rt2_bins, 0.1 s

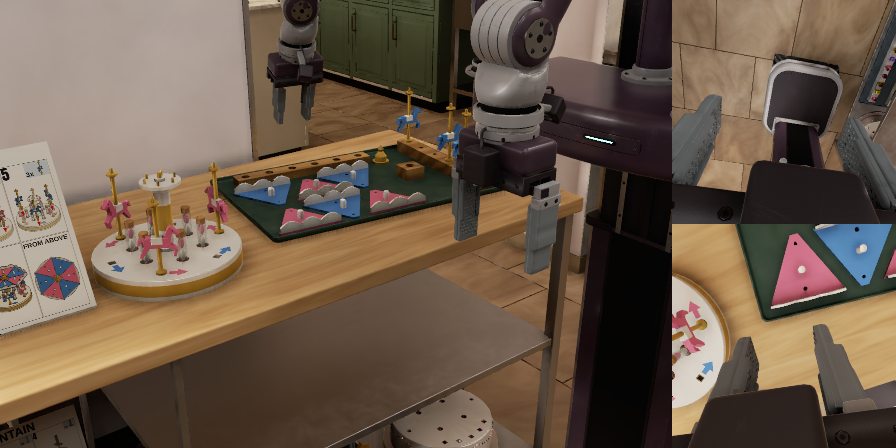R 246 -561 1061, -5 -27 -96, -98 20 0, 46. L 440 167 1107, 0 0 -100, 0 -100 0, 94. Base. Camera 1020 697 1466, -52 -75 -40, -82 58 -2

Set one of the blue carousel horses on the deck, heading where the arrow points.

0 105 124 128 128 127 119 131 128 128 128 128 128 128 0 128 128 128
